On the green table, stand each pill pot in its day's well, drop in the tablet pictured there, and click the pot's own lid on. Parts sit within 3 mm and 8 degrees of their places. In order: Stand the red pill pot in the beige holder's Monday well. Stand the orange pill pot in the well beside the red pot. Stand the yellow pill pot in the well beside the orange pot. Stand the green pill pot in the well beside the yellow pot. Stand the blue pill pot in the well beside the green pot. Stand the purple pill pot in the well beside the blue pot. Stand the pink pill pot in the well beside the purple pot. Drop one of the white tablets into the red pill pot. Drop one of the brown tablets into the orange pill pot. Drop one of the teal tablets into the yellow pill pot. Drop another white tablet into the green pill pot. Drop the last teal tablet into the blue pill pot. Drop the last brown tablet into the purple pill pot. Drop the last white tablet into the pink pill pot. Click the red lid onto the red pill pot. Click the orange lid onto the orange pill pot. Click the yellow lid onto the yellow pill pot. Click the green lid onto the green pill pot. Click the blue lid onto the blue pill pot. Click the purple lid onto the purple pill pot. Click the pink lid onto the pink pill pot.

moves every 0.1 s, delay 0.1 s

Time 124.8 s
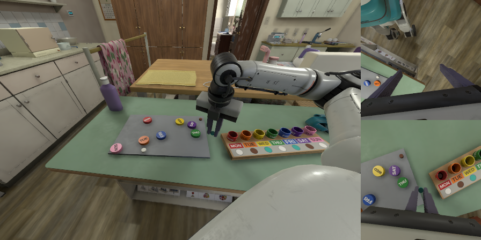C540 R543590336510598517584501446017e609536315 L406548260500600500415500447128e384509193 E468540

R556500506500509500500
R555500507500509500500
R555500507500509499500
R555500506500508499500
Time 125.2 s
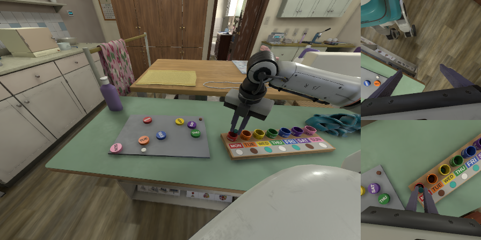C540 R567590339512598515576501435017e625538296 L406548260500600500415500447128e384509193 E468540

R555500506500508499500e519505462
R555500507500508499500e514507464
R555500507500507499500e511505468
R555500506500506499500e509504470
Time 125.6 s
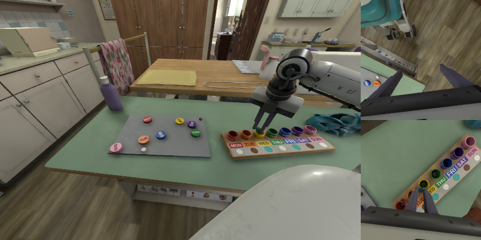C540 R592590342514598513568500427017e632541280 L406548260500600500415500447128e384509193 E468540

R554502506500506500500e507503474
R552503506501505500500e504503479
R545505505501504499500e503504483
R535506504
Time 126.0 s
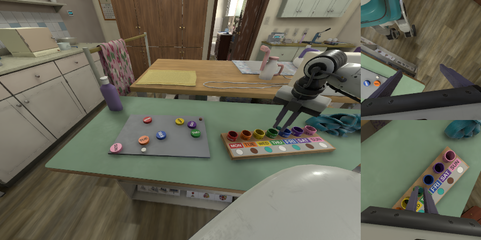C540 R614591344515598512562500422017e634543270 L406548260500600500415500447128e384509193 E468540

R522508503500501499500
R512508502
R505505501
hold
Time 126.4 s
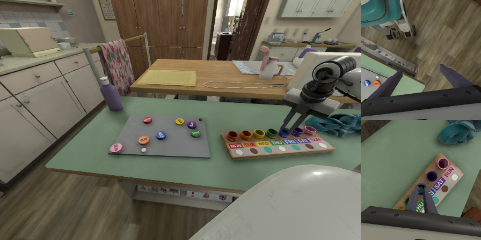C540 R621594345516598512561500421017e635542268 L406548260500600500415500447128e384509193 E468540

hold
hold
hold
R500500500500500500534
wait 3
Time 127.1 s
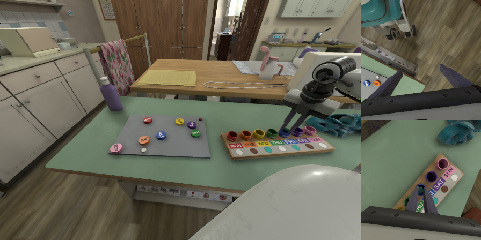C540 R621594345516598512561500421032e635542268 L406548260500600500415500447128e384509193 E468540

hold
hold
hold
hold
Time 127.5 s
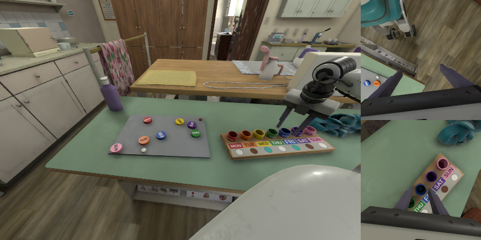C540 R621594345516598512561500421051e635542268 L406548260500600500415500447128e384509193 E468540

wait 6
R496492501
R490485503
R476489508500498500500
R462496513500497500497
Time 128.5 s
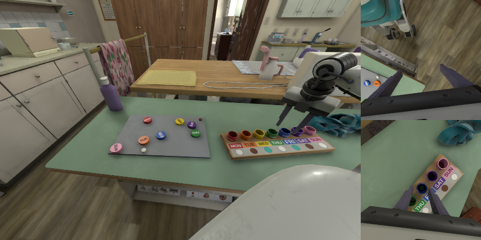C540 R617590346516598512562500421051e634542272 L406548260500600500415500447128e384509194 E468540

R453499516500495500500
R448500517500493500500
R446500518500492500497
R446500518500491501500
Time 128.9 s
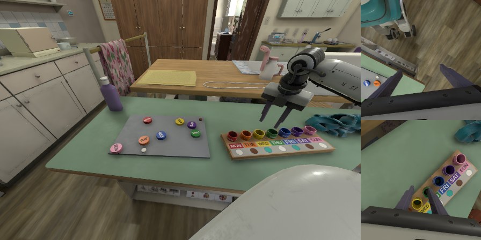C540 R596590353515598513568499427045e629539288 L406548260500600500415500447128e384509193 E468540

R447500518500491501497
R447500518500490501500
R447500518500490500497
R447500517501491500500
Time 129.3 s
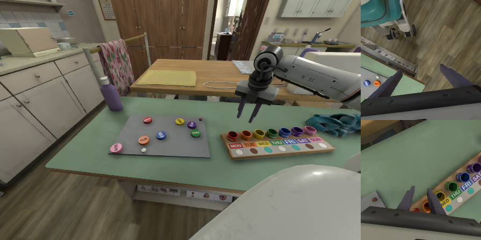C540 R573590361513598515578499437039e618538305 L406548260500600500415500447128e384509193 E468540

R447500517501491501497e468495533
R447501518500491501500e466494531
R448503518500492500497
R449506517501493500500
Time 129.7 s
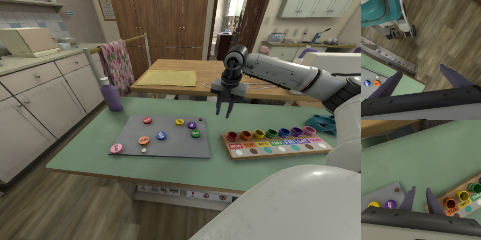C540 R549590369511598516586499448033e603536320 L406549260500600500415500447128e384509194 E468540

R457511514501495501497
R467515511
R480515507500499501497
R491513504
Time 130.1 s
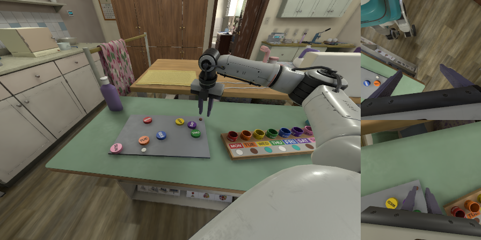C540 R532595374509598517589500454027e591537327 L406548260500600500415500447128e384509193 E468540

R498508501501499500497
hold
R500500500
hold
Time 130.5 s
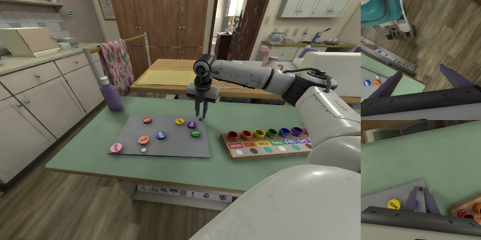C540 R531598375509598518589500455024e590538327 L406548260500600500415500447128e384509194 E468540

R500501500
R500507500
R500513500
R500514500
R501511500
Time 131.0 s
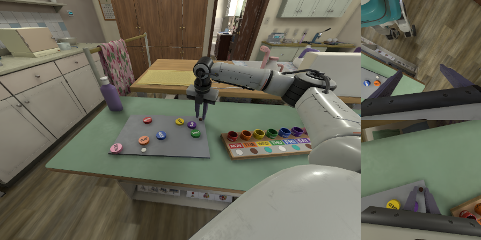C540 R531602375509598518589500455024e590540327 L406548260500600500415500447128e384509193 E468540

hold
R500501500
hold
R499500500500500500497
R500500500500500500496
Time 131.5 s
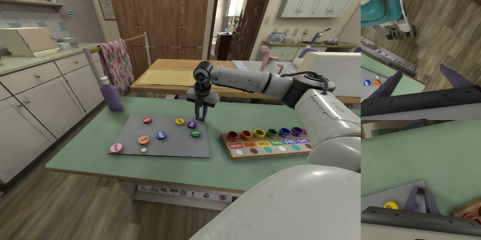C540 R531604375509598518589500455024e590540327 L406548260500600500415500447128e384509193 E468540

hold
hold
R500500500500500500497
hold
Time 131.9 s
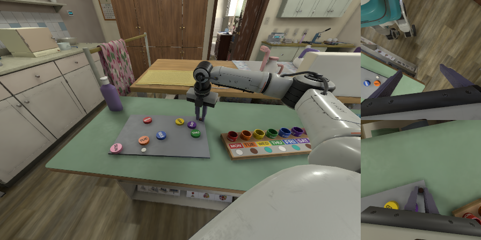C540 R531604375509598518589500455017e591540327 L406548260500600500415500447128e384509193 E468540

R500500500500500500497
hold
hold
hold
hold
R500500500500500500496
R500500500500500500509
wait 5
R504487498
R510474497500501500500
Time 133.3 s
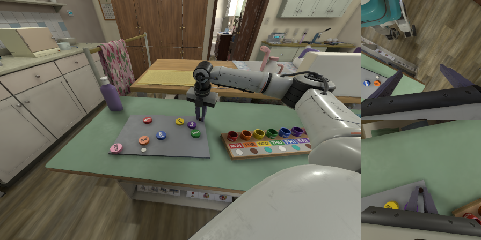C540 R531603375509598518589500455016e591539327 L406548260500600500415500447128e384509193 E468540

R525470493500502500500
R539474489499503500500
R549482487499505500500
R552491486500506500500
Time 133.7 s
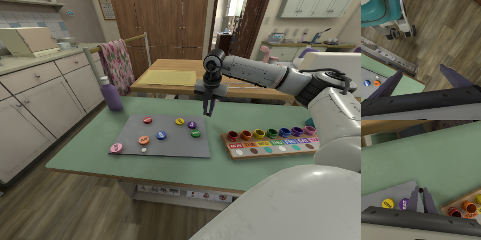C540 R544591371509598518587501451016e603537320 L406548260500600500415500447128e384509193 E468540

R553496486500506500500
R554499486499507499500
R554500485499508499500
R554500485500508499500
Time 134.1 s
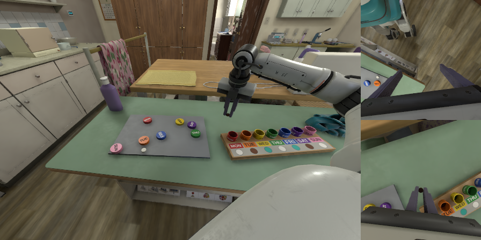C540 R567590365511598516582500443016e619538305 L406548260500600500415500447128e384509193 E468540

R554500485500508500500
R554500486499509500500
R554500486499509499500e518506466 Le500500501
R554500486500508499500
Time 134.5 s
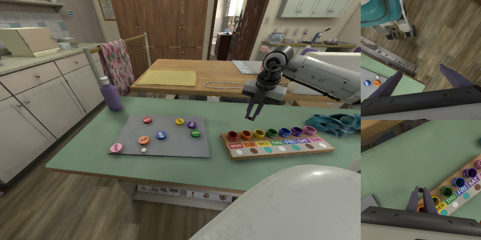C540 R591590359513598515574500433016e629539289 L406548260500600500415500447128e384509194 E468540

R553501485500507500500
R554501485500507500500
R553501486500507499500
R551502486500506499500e506504473
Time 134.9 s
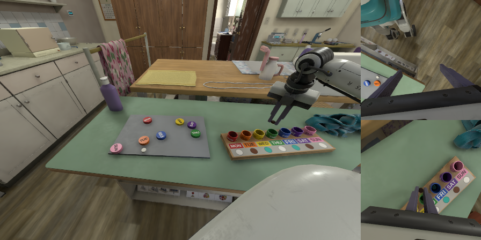C540 R615590352514598513566501425016e634541274 L406548260500600500415500447128e384509194 E468540

R545504488500504499500e504505478
R537507491500503499500e503503482
R524509494e501503490
R513508496e501501492
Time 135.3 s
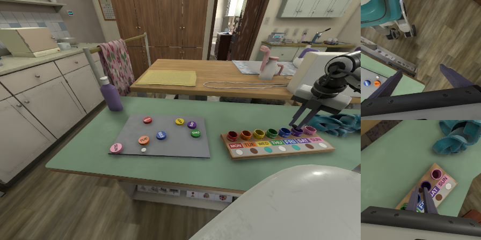C540 R633592347516598512561500421016e635542267 L406548260500600500415500447128e384508194 E468540

R506505499e501499495
Le501499499
Re500500500
R499500500
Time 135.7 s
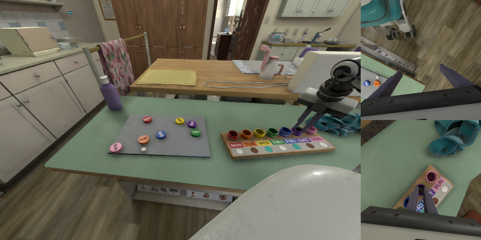C540 R636594347516598512561500421016e635542265 L406548260500600500415500447128e384508193 E468540

hold
R500499500500501500535
hold
hold
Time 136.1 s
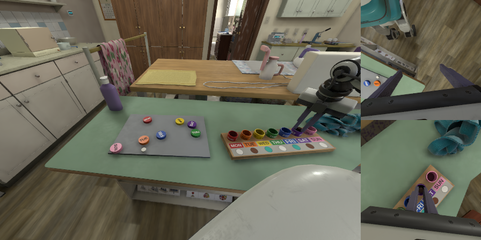C540 R636594347516598512561500421016e635542265 L406548260500600500415500447128e384508193 E468540

hold
hold
hold
hold
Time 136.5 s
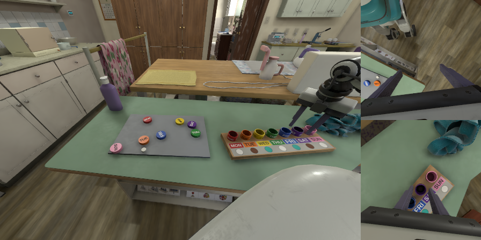C540 R636594347516598512561500421051e635542266 L406548260500600500415500447128e384508193 E468540

hold
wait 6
R490493499500499500500
R478487498500498500497
R463489495500497500500
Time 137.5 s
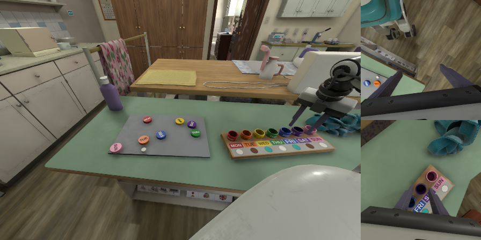C540 R633592347516598513562500421051e635541266 L406548260500600500415500447128e384508193 E468540

R451494494500496500500e499501507
R446498493500496500500e498502512
R445500493499495501500e497501517
R445501493499494501497e496499520
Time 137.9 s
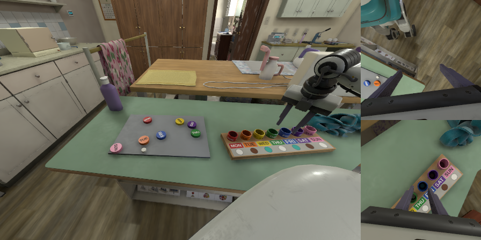C540 R612590344516598514566500425048e634542271 L406548260500600500415500447128e384508193 E468540

R445500493500493501500e494498524
R445500493500493501497e493497527
R445500493500492501500
R445500493499492500497
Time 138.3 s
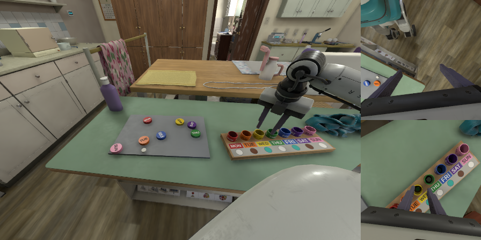C540 R587590341514598516574500432042e631540283 L406548260500600500415500447128e384508193 E468540

R445500493499492500500
R445500493500491501497
R445501492500491501500
R445500493500491501497
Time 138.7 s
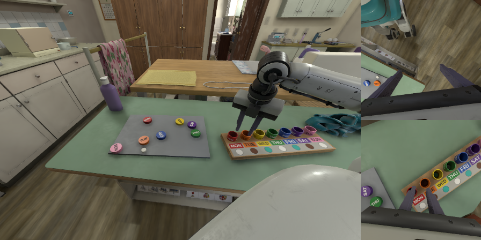C540 R563590337513598517582500442036e621538301 L406548260500600500415500447128e384508193 E468540

R445500494500491501500e464493541
R445500493500491500497e461490540
R445500493500491500500e455492538
R445500493500491501497
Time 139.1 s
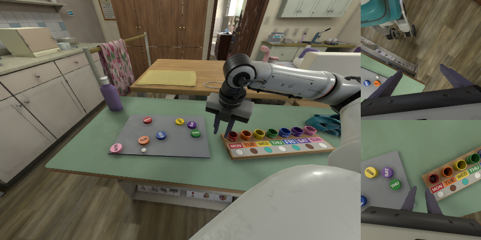C540 R539590334511598519589499454030e603535320 L406548260500600500415500447128e384508193 E468540

R445500493500491501500
R445500493500491501500
R444500493500492501500
R444500494501492501500
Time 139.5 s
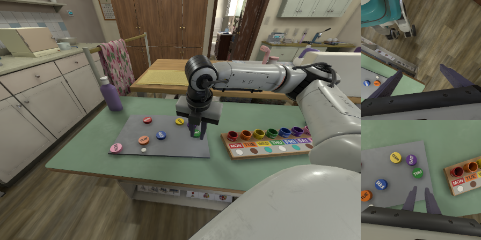C540 R515590331508598520594499466027e580533331 L406548260500600500415500447128e384508193 E468540

R445500493501493501500e446494510
R446501493500493500500
R445501493500494501500
R446504493500495501500
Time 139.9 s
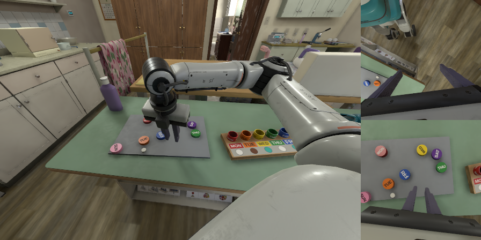C540 R490590328506598521597499476027e555532334 L406548260500600500415500447128e384508193 E468540

R449507494501495501500
R458511495501496501500
R468515497500498501500
R482515499500499501500
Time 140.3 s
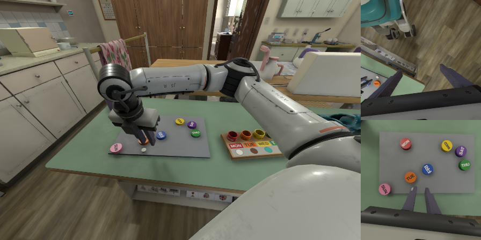C540 R470594325505597522598499482027e537533331 L406548260500600500415500447128e384508193 E468540

R492512500
R498507500
R500502500
hold
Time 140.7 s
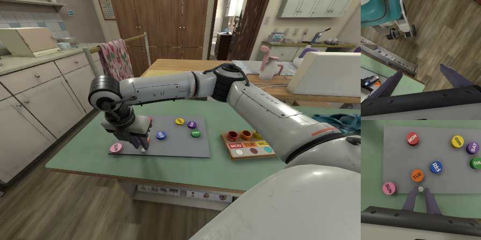C540 R466598325504598522598500483027e536535331 L406548260500600500415500447128e384508193 E468540

hold
R500507500
R500514500
R500514500
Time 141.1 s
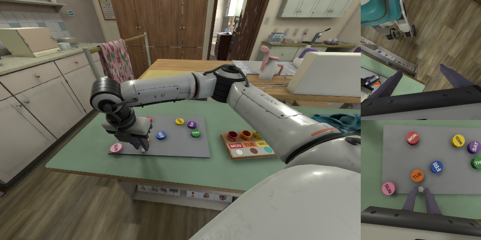C540 R466601325504597522598500483027e536537331 L406548260500600500415500447128e384508193 E468540

R500510500
R500505500
hold
hold
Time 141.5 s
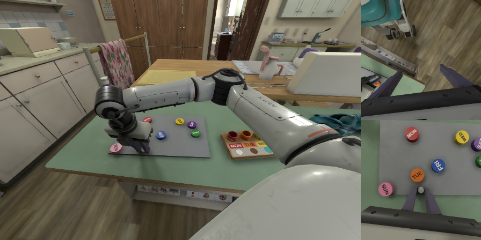C540 R466604325504597522598500483027e536538331 L406548260500600500415500447128e384508193 E468540

R500500500500499500497
R500500500500499500496
R500500500500500500500
R500500500500500500497
hold
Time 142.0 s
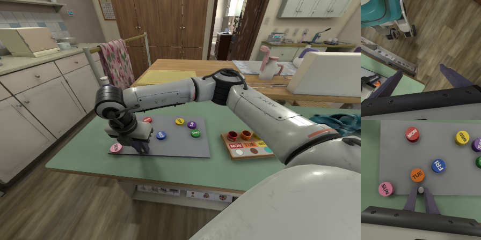C540 R466604325504597522599500483020e536538331 L406548260500600500415500447128e384508193 E468540

R500500500500500500497
hold
hold
R500500500500500500496
R500500500500500500509
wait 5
R504488501
R510476501500501500500
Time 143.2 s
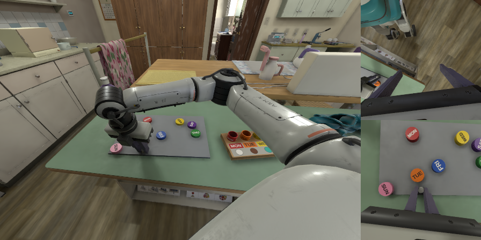C540 R467602325504597522599500483019e537537331 L406548260500600500415500447128e384508193 E468540

R524471503500502500500
R538474505500502499500
R547481506499503499500
R551490506499505499500
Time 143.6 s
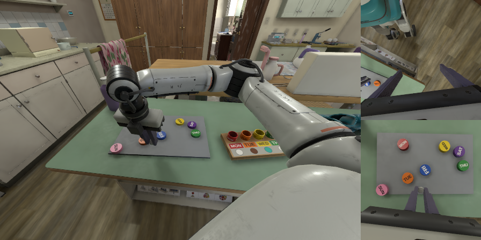C540 R482591327504597522598500480019e550532334 L406548260500600500415500447128e384508193 E468540

R553496506500505500500e551497500
R554499507500505499500
R555500507499506499500
R554500507500507499500
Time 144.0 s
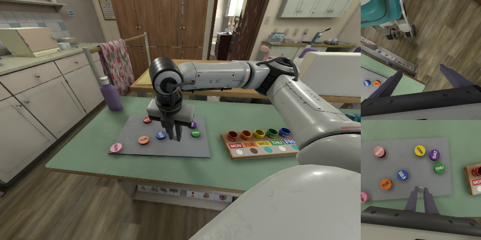C540 R505590330505598521596501472019e574532332 L406548260500600500415500447128e384508193 E468540

R554501506500507499500
R554500506500507499500
R553500507499507499500
R553500507499508499500
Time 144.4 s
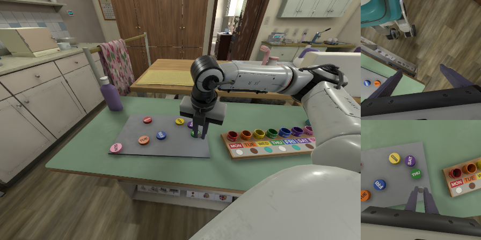C540 R529590333508598521593501462019e598535323 L406548260500600500415500447128e384508193 E468540

R554500506500508499500
R554500506500508499500
R553500507500508499500
R553500507500508500500
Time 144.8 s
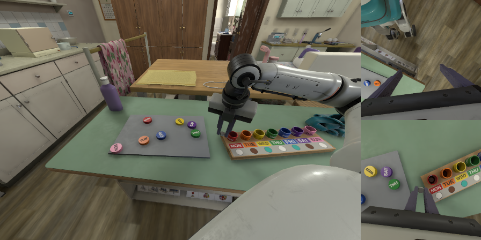C540 R552590336511598519587500451019e617537307 L406548260500600500415500447128e384508193 E468540

R554500507500508500500
R554500507501508499500
R553500507501508499500e520507460 Le500499500
R553500507500508499500
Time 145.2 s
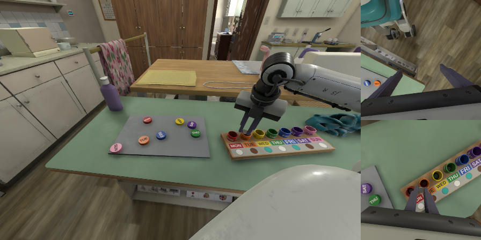C540 R576590339513598518581500441019e629540287 L406548260500600500415500447128e384508193 E468540

R553500507500508499500
R554500506500508499500
R554500506500507499500e507505472
R553500507500507500500e505505476
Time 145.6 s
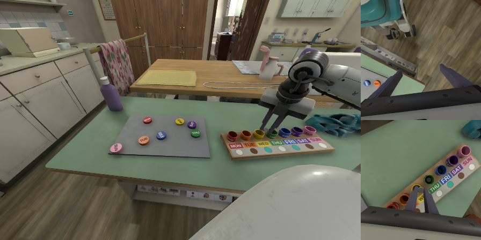C540 R600590342515598516573500432019e634542273 L406548260500600500415500447128e384508193 E468540

R553500507501507500500e503503481
R553500507501506499500e502501485
R553500507500506499500e502501488
R553500507500505499500e501498492
